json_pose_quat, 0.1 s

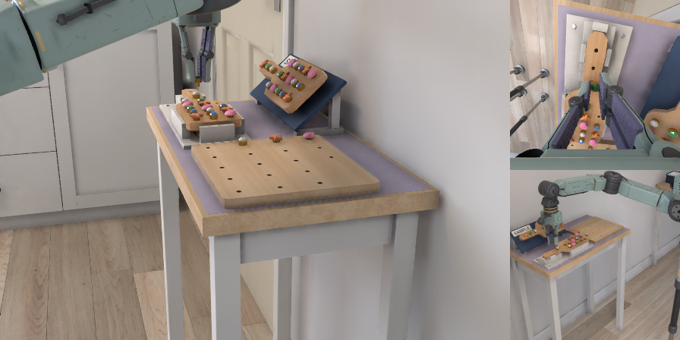R 583 500 76, 0 0 -100, 98 21 0, 12. Camera 412 -730 317, 21 92 -34, 97 -23 0
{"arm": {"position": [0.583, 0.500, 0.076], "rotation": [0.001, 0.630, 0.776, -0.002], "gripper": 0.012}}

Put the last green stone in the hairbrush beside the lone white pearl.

{"arm": {"position": [0.576, 0.516, 0.076], "rotation": [0.000, 0.630, 0.777, 0.001], "gripper": 0.000}}
